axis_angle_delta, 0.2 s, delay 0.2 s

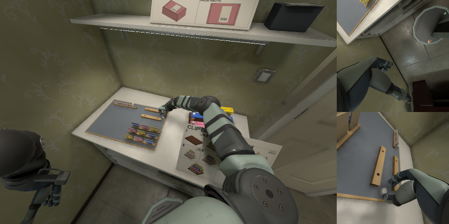R 672 -254 48, 0 0 -100, 94 35 0, 31, tips 12 18 104, 20 61 106, 5 61 105, -8 34 55. L 265 249 337, -71 44 -55, -62 0 79, 81, tips 13 10 103, 18 -89 104, 3 -90 105, -11 -90 102. Base. Head -26 47. Camera 127 -35 717, 61 -30 -73, -43 -90 0

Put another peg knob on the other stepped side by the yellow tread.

right position: 0.2 -0.2 -2.0; rotation: 0.21 -0.51 -0.84 1.2; gripper: 3.1; thumb: 0.0 0.0 0.0; index: 0.0 0.0 0.0; middle: 0.0 0.0 0.0; ring: 0.0 0.0 0.0
left position: 0.0 0.0 0.0; rotation: 0.72 0.69 0.03 0.1
base: 0.0 0.0 0.0
